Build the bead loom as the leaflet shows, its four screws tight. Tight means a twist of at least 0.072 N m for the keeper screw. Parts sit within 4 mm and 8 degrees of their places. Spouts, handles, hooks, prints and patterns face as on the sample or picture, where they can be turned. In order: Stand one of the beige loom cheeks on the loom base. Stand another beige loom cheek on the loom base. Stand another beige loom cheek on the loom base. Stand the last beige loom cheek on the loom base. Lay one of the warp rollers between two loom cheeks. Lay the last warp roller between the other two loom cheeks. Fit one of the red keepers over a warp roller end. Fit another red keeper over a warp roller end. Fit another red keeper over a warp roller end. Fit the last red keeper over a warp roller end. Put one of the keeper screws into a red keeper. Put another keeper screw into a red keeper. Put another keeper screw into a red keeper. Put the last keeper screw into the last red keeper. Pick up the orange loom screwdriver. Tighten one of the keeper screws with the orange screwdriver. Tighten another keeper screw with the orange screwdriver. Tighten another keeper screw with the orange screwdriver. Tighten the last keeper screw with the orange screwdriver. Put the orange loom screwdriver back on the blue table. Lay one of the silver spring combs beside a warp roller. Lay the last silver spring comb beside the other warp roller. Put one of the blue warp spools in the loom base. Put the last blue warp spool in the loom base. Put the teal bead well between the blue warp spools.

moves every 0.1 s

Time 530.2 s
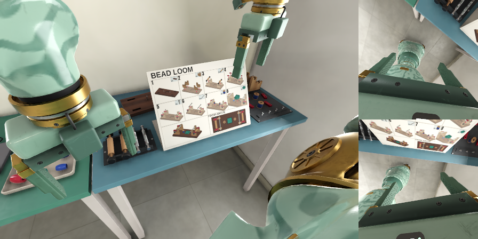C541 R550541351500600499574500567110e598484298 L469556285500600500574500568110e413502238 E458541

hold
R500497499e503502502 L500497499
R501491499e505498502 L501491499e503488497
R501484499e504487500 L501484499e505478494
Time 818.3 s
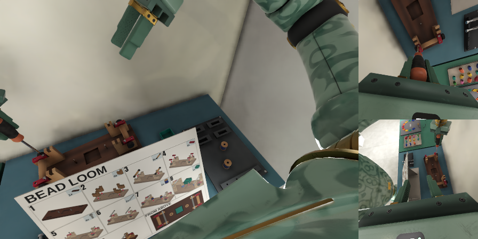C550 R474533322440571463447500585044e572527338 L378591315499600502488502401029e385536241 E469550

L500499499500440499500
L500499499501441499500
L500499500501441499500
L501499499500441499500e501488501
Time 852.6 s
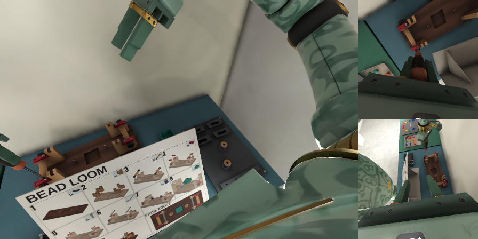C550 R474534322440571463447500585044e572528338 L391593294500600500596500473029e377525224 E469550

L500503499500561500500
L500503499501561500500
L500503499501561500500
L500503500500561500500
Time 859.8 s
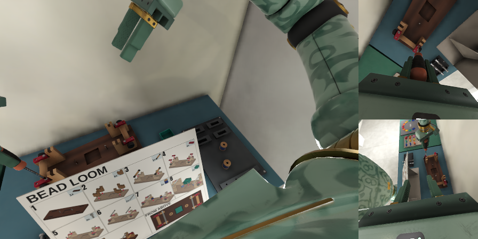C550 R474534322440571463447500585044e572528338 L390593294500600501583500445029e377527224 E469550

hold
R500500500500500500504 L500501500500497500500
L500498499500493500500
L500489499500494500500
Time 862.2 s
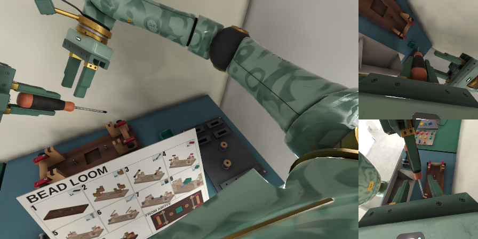C550 R439558321456571444421500562048e531539336 L431559313542575551536434566029e380507219 E469550

hold
R501500501 L501500500
hold
hold
hold
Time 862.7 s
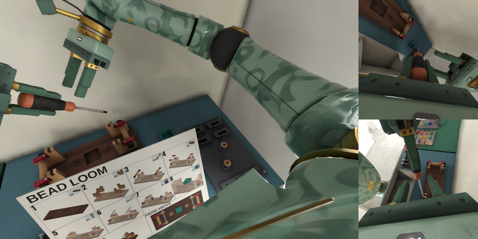C550 R439558322456571444421500562048e531539336 L432559313542575551536434566029e380507219 E469550

R498504496
R495509491
R491514487
R490515485
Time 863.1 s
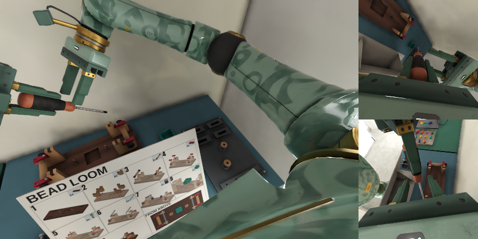C550 R436562318456571444421500562048e530542336 L432559313542575551536434566029e380507219 E469550

R491513488
R494509492
hold
R500501498
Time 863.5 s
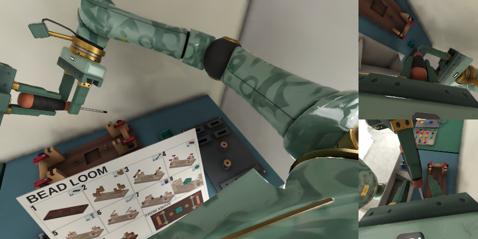C550 R434565315456571444421500562048e528544335 L432559313542575551536434566029e380507219 E469550

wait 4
R500499499
hold
hold
R500499499
hold
hold
R500499500500500500460
R500499500500500500460
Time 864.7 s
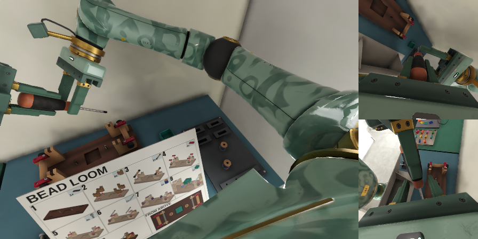C550 R434565315456571444421500562044e528544335 L432559313542575551536434566029e380507219 E469550

R501500500500500500460
R501500500500500500490
R501500500500500500490
R500499500501500500490
hold
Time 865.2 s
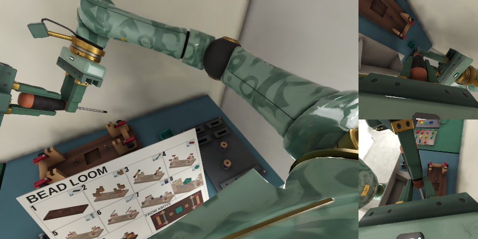C550 R434565315456571444421500562027e528544335 L431559314542575551536434566029e380507219 E469550

hold
hold
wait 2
L501500499500500500517
hold
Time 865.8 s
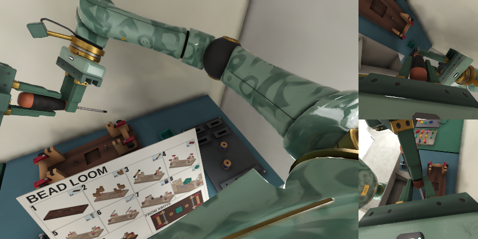C550 R434565315456571445421499562027e528544335 L432559314542575552536434566046e380507219 E469550

hold
hold
L499496498
L496491494
L492485490
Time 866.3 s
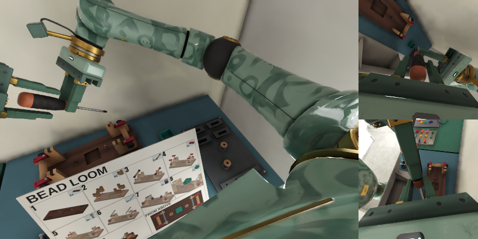C550 R434565315456571445421499562027e528544335 L431557312542575552536434566046e380506218 E469550

L490481487
L488477484
L486474482
R504503502 L485480477
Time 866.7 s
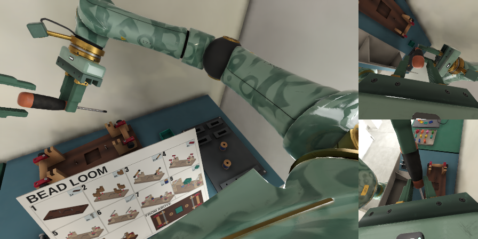C550 R434565315456571445421499562027e528544335 L427550307542575552536434566046e379506209 E469550

R511509508 L485496470499499499500
R521518518501501499500 L487513465498497498500
R531528529504503497500 L488526462497496497500
R539535536507505495500 L492528467497496497500
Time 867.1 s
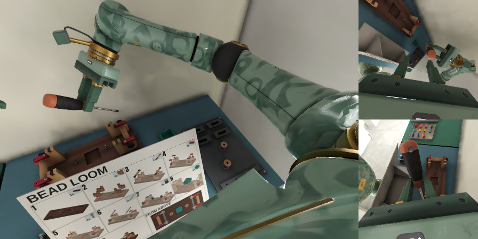C550 R442573322456573447422499563027e535548337 L420552293542574552532434568046e376512195 E469550

R542539539510506494500 L495523477e498514476
R543540541511507492500 L498513488
R544540542511508491500 L500505495
R544540541512509491500e532503501
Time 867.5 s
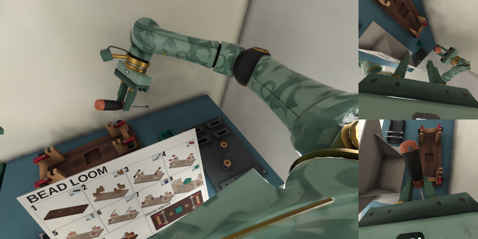C550 R459589339460584463429497570027e550552338 L418559286542575552530435570046e376516188 E469550

R544540541512509490500
R544540541512509490500
R544540541512509489500
R544540541512509489500
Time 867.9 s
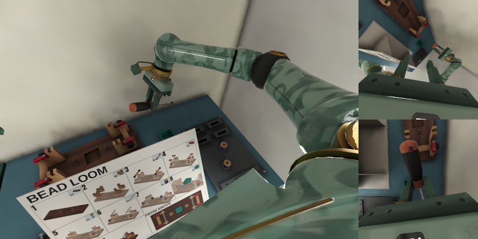C550 R477606357469593483438493578027e561554337 L418559286542575552530435570046e376516188 E469550

R544540540511509489500
R545540540511509489500
R544540540510508489500
R544540540509507489500
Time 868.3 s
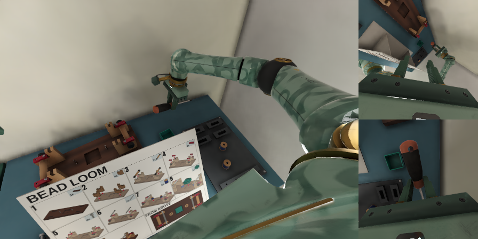C550 R493621372481598499446490583027e566558336 L418559286542575552530435570046e376516188 E469550

R542540539508507491500
R539538535507506493500
R533535530504503495500
R524527522502501497500 L500500499
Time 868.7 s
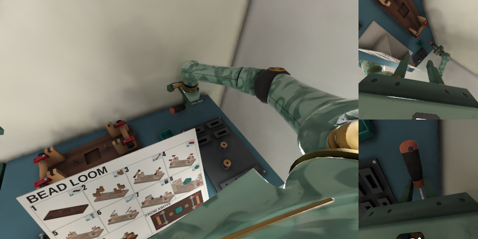C550 R511639389494599509452489587027e563563334 L418559286542575552530435570046e376516188 E469550

R514520513
R506511506
R502504502
hold
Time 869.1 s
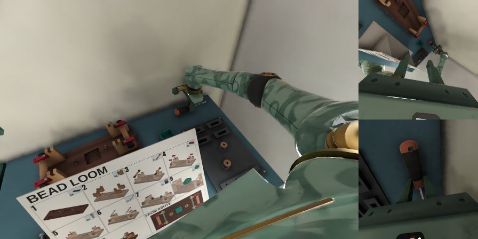C550 R516645393495599510452488587027e560566333 L418559286542575551530435570046e376516188 E469550

hold
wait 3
R499499500
hold
hold
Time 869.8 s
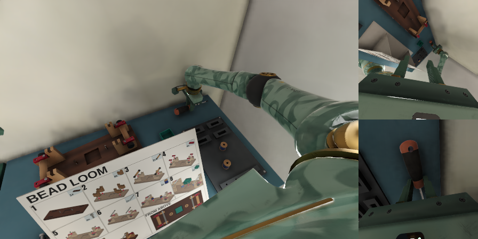C550 R515645393495599510452488587027e560566333 L418559286542575551530435570046e376516188 E469550

hold
R501503500501501501500
R501507500
R501508499
R500505500
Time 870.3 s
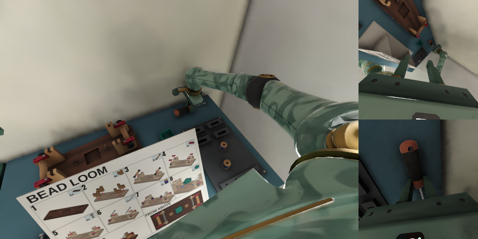C550 R515647393494599511453487587027e560567333 L418559286542575551530435570046e376516188 E469550

R500504500
hold
R501502499
hold
hold
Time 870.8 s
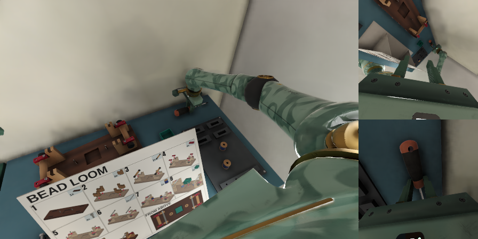C550 R515648393494599512453487587027e559567333 L418559286542575552530435570046e376516188 E469550

E505507
E516526
E528546
E532553
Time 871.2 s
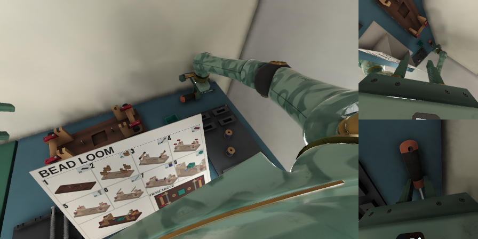C557 R526646394495599512459487590027e566565331 L422557294545575549534435568046e373514199 E473557

E525540
hold
hold
hold
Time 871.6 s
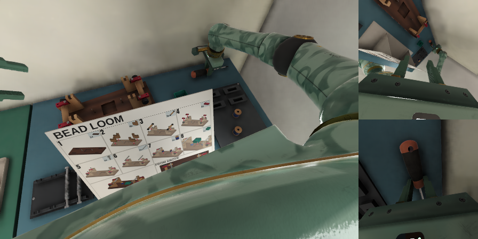C563 R537644394495599512465487593027e573563328 L427555301548575545539435565046e371512210 E477563

hold
hold
hold
R500500500
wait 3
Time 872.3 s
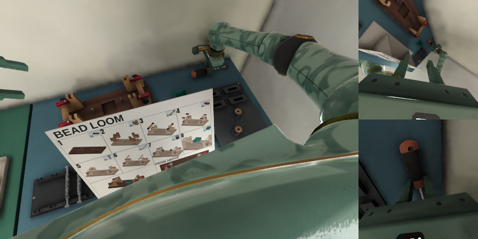C563 R537644394495599512465487593027e572563328 L427555302549575545539435565046e371512210 E477563

R500500500501500500510 L500499500500500500480
R500500500500500500509
R501500500500500500500
hold
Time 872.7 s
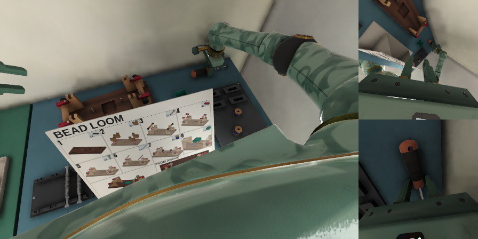C563 R537644394495599512465487593036e572563328 L427555302549575545539435565026e371512210 E477563

R500499499 L500500499
R500493498 L493502496499503500500
R501484496 L484506491499508501500
R502472491500498500500 L479512486497522505500
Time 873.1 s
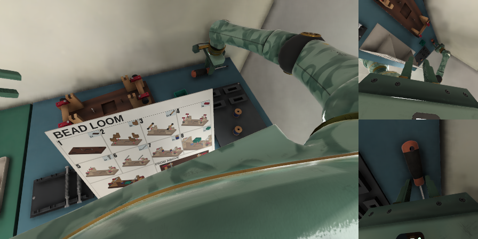C563 R538640393496599512465487593036e575562328 L422556299551576540545436563026e371514209 E477563

R502463483499495500500 L479518481495537508500
R503455473498488500500 L483521478495548510500
R503450464497479500500 L485523478497552512500e504493534
R504448457496472499500 L486524479499554513500
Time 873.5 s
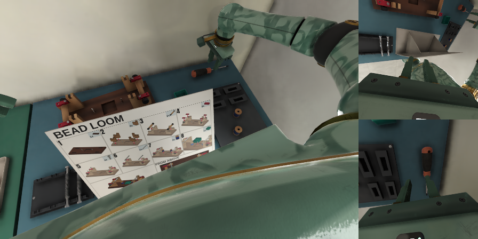C563 R539621381494599509446489583036e591554326 L415565291552586500584449521026e371514218 E477563

R504447455495468498500 L487524480501554513500
R503448454494466498500 L488524482504554513500
R503449454494464497500 L488523484506554512500
R504449454495464497500 L489523486508553511500
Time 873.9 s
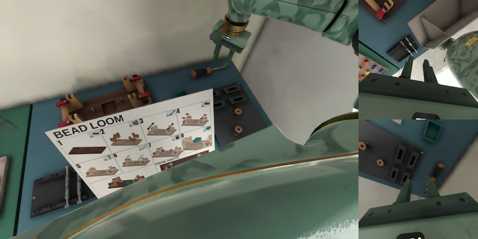C563 R541600362495600500413496549036e602544322 L410576284524594475580466451026e373514229 E477563

R505448454495465497500 L491522488510553509500
R505448454496467496500 L492522489512553506500
R504450455497470496500 L493522491513553504500
R503455459497477497500 L495522492513553501500e494519482
